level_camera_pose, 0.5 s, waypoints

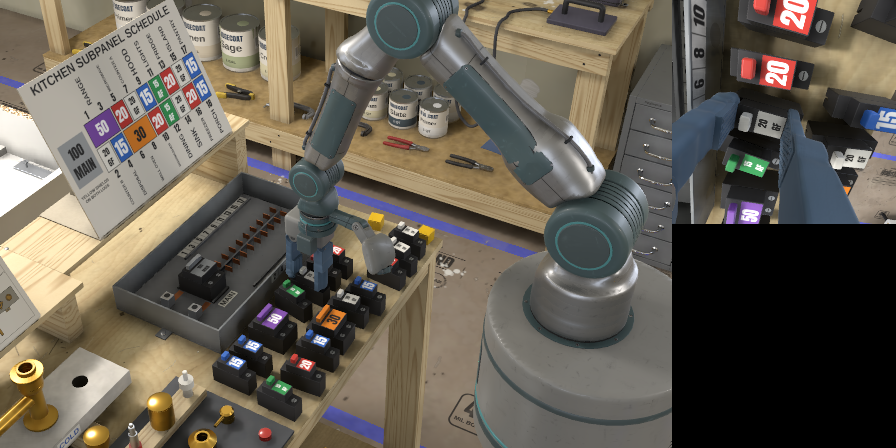R -35 1153 1291, 0 100 0, 83 0 -55, 45. Base. Camera 2065, 0 62 79, 100 0 0
R491788573500600500583500445045 B500500500

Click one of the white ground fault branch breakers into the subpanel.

R490776573500600500583500445042
